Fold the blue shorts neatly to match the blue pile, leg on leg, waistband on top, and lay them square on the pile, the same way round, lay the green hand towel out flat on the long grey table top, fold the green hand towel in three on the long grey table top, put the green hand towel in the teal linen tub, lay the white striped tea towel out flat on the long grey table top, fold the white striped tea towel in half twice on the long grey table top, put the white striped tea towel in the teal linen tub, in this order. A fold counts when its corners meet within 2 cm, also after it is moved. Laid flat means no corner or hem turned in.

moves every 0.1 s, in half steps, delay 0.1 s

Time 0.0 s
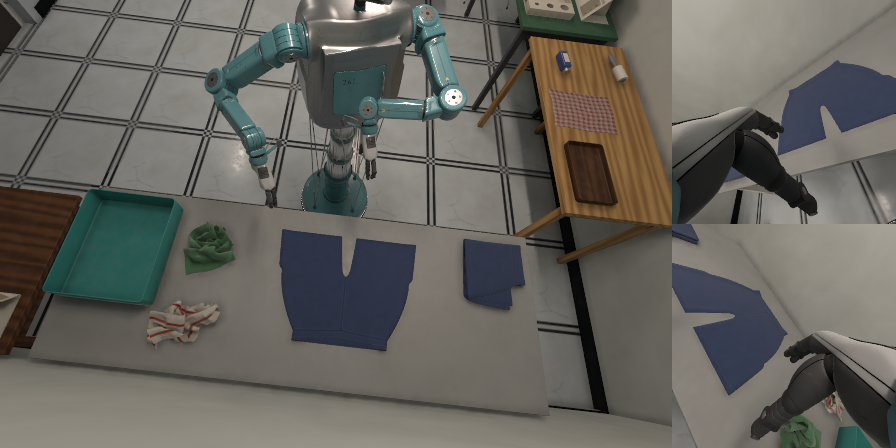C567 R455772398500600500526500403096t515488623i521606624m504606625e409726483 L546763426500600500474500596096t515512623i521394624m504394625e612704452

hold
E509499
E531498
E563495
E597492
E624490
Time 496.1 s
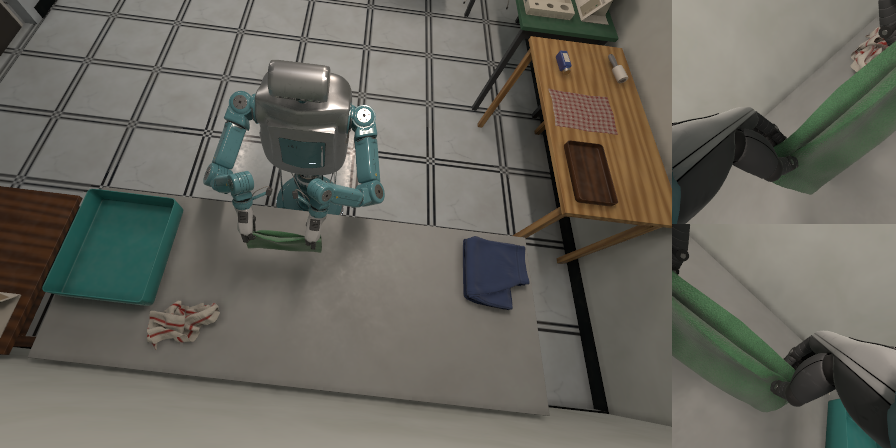C567 R440777358504600505490505401005t516538623i521557624m504559624e401777415 L494777353497600505509495599004t517462623i521444624m504443624e551773398

L500500500
hold
hold
hold
hold
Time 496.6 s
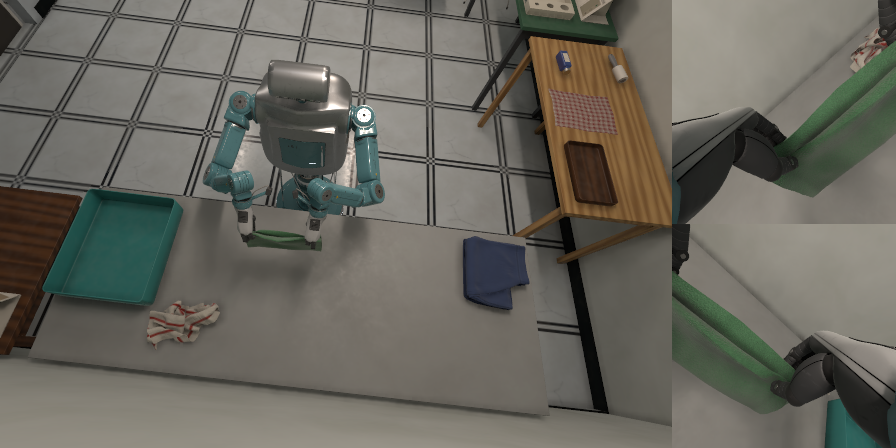C567 R441777358504600505490505401005t516538623i521557624m504559624e401777415 L494777352497600505509495599004t517462623i521444624m504443624e551772398

hold
hold
hold
hold
hold
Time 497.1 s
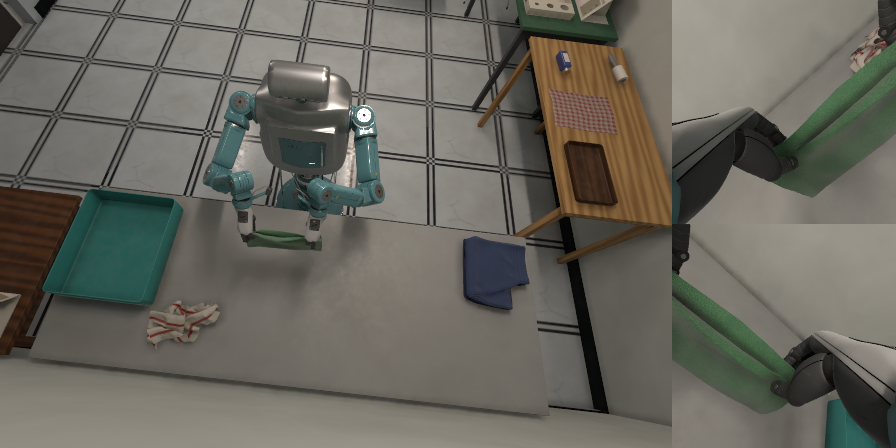C567 R441777358504600505490505401005t516538623i521557624m504559624e401777415 L494777353497600505509495599004t517462623i521444624m504443624e551772398

hold
hold
hold
hold
hold
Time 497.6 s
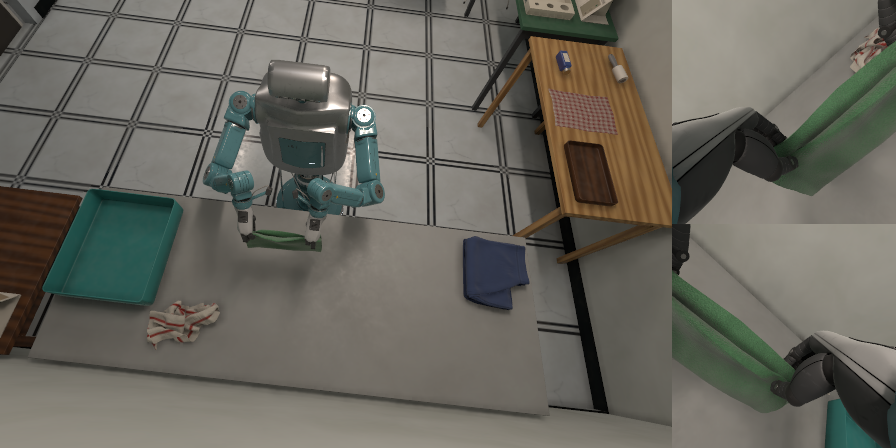C567 R441777358504600505490505401005t516538623i521557624m504559624e401777415 L494777353497600505509495599004t517462623i521444624m504443624e551772398

hold
hold
hold
hold
hold
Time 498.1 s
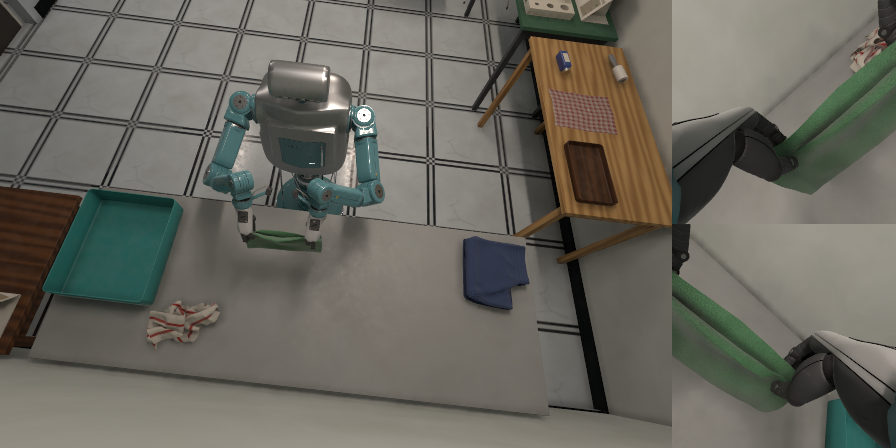C567 R441777358504600505490505401005t516538623i521557624m504559624e401777415 L494777353497600505509495599004t517462623i521444624m504443624e551772398

hold
hold
hold
B501497500
B501492500
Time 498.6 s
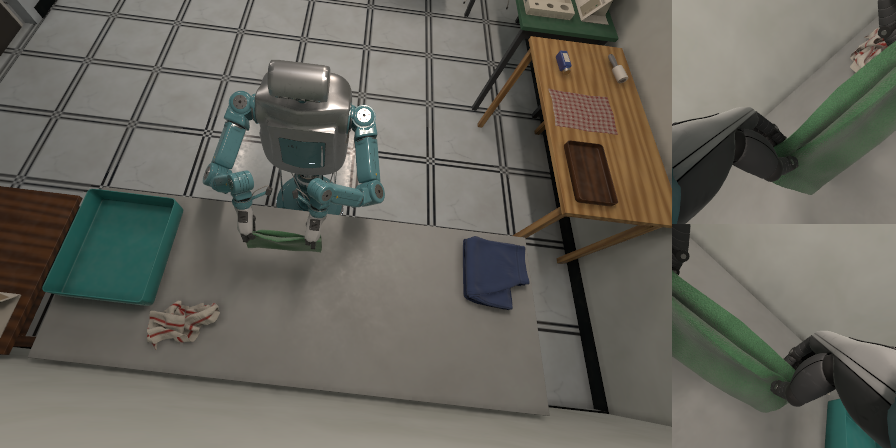C567 R441777358504600505490505401005t516538623i521557624m504559624e401777415 L494777352497600505509495599004t517462623i521444624m504443624e551772398

B502486500
R496500500 B503479500
B504473500
B505467500
B505461500
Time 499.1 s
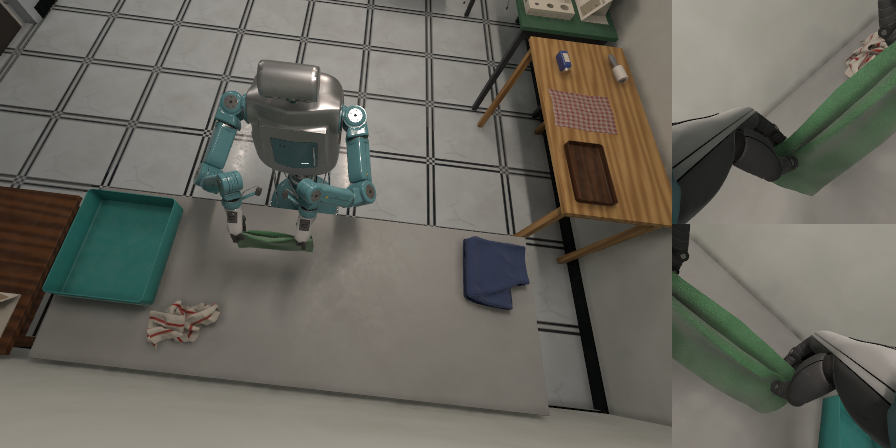C567 R430777357504600505490505401005t516538623i521557624m504559624e392777414 L484777352497600505509495599004t517462623i521444624m504443624e542772398

B506456500
B507451500
B507447500
B508443500
B508440500
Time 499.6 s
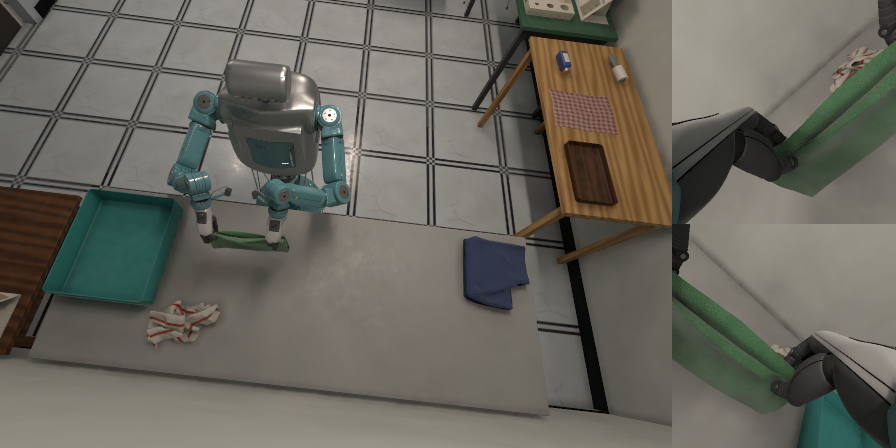C567 R407777356504600505490505401005t516538623i521557624m504559624e367777413 L461777351497600505509495599004t517462623i521444624m504443624e517772397

B509436499
B509433499
B510431500
B510429500
B510428500
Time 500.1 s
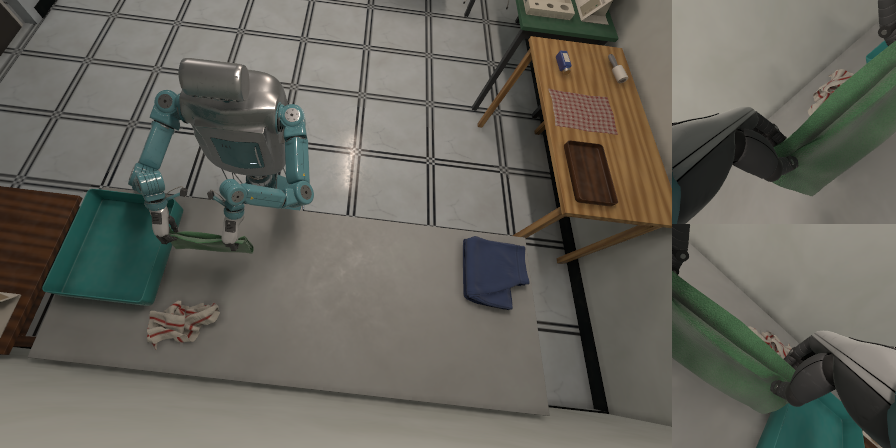C567 R367777355504600505490505401005t516538623i521557624m504559624e331777412 L421777349497600505509495599004t517462623i521444624m504443624e481772395

B510428500
B510428500
B510428500
B510429500
B510431500
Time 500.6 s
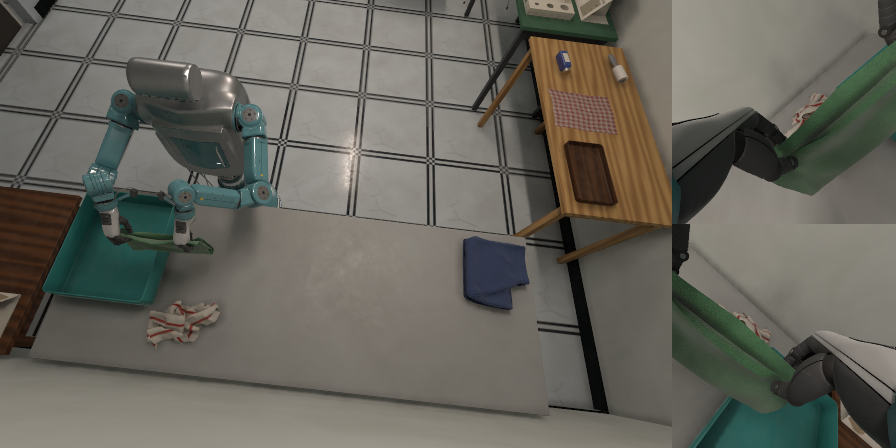C567 R327777353504600505490505401005t516538623i521557624m504559624e291777410 L381777348497600505509495599004t517462623i521444624m504443624e441772394

B509433500
B509436500
B508439500
B508443499
B507447499
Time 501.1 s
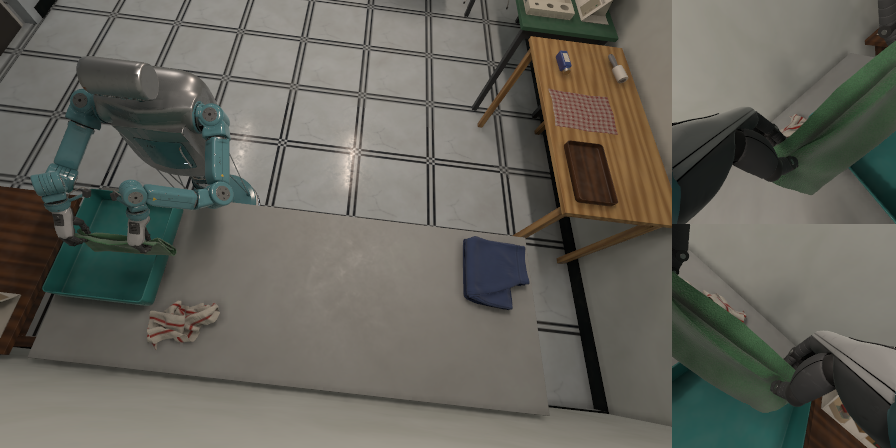C567 R291777352504600505490505401005t516538623i521557624m504559624e255777409 L345777346497600505509495599004t517462623i521444624m504443624e405772392

B507451500
B506456500
B506461500
B505467500
B504473500
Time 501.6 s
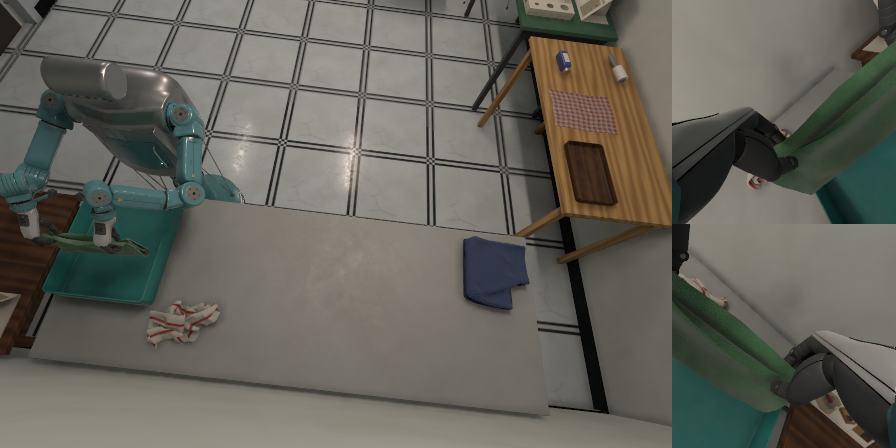C567 R268777351504600505490505401005t516538623i521557624m504559624e229777408 L322777345497600505510495599004t517462623i521444624m504443624e379772391

B503479500
B502485500
B501491500
hold
hold
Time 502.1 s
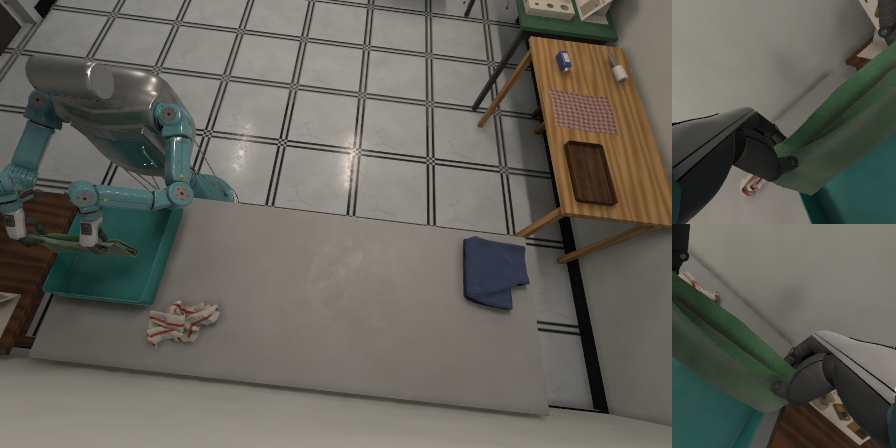C567 R257777350504600505490505401005t516538623i521557624m504559624e218777408 L311777345497600505510495599004t517462623i521444624m504443624e368772391

hold
hold
hold
hold
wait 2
R499500492 L499500492
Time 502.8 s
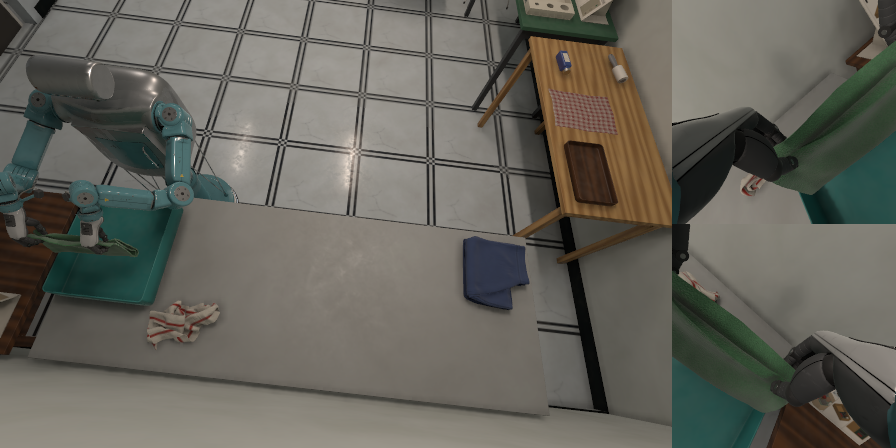C567 R258777350504600505490505401005t516538623i521557624m504559624e218777408 L312777345497600505510495599004t517462623i521444624m504443624e368772391

R501500484e494488499 L501500484e506486497
R500502474498500500500e488478497 L500502474498500500500e512478495
R499502468e486474497 L501502468
R499504464498500500500e489474495 L501504464498500500500
R500506460496500500500e497480494 L500506460
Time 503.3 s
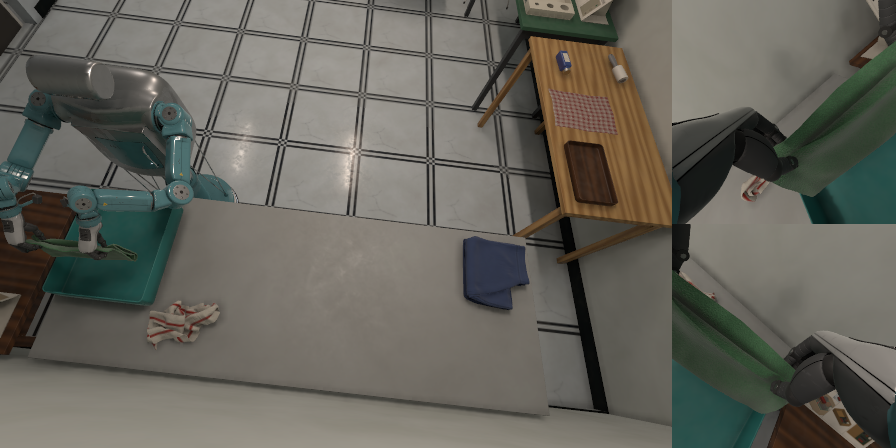C567 R258778345504600504490505401005t516538623i521557624m504559624e217773407 L312777340497600505509496599004t517462623i521444624m504443624e369769390

R500508458 L500510458496500500500
R500508458496500500500 L500508458
R500510460 L500510460496502500500
R500512460496500500500 L500512460496502500500
R500516460496500500500 L500516460496500500500
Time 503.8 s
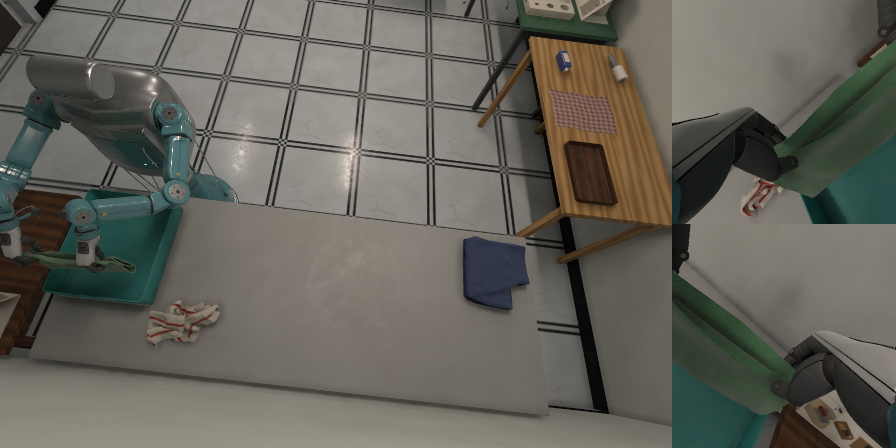C567 R258780333503600502490502401005t516538623i521557624m504559624e218769405 L312780328497600502510498599004t517462623i521444624m504443624e367767389

R500518462496500500500 L500518462496498500500
R501520464496500500500 L501520464494500501500
R501522466496500500500 L501524466
R501528470496500500500 L501528468496500500500
R499532472494500501500 L499530472496500500500
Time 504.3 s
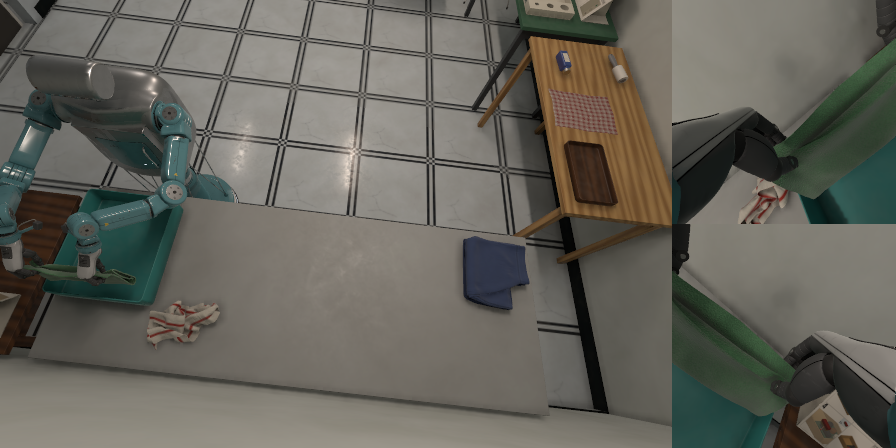C567 R258785323503600499490499401005t516538623i521557624m504559624e223769404 L312786318496600499510501599004t517462623i521444624m504443624e364767389

R500536478 L500536480494500501500
R499538486496500500500 L499540486494500501500
R499540490494500501500t501515495 L499542490
R497544492 L499540492496500500500
R499542494496500500500 L499542494496500498500
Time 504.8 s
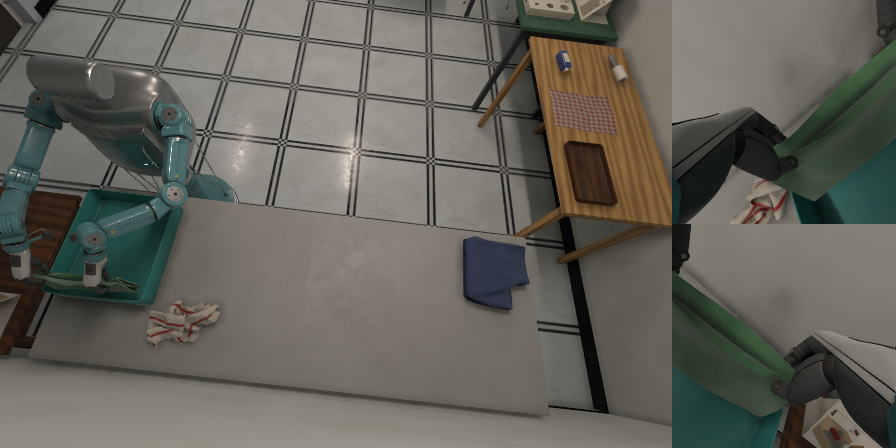C567 R258794319502600495490495401005t516538623i521558624m504559624e224773405 L312794314496600496510505599004t517462623i521443624m504443624e364772390

R500542496496500502500i499489496m500495498 L500542496496500498500
R500538498496500502500t501515494m500494498 L500540498496500498500
R500536498 L500534498
R500528500498500500500 L500528498498500500500
R502522500498500500500 L500522500498500500500
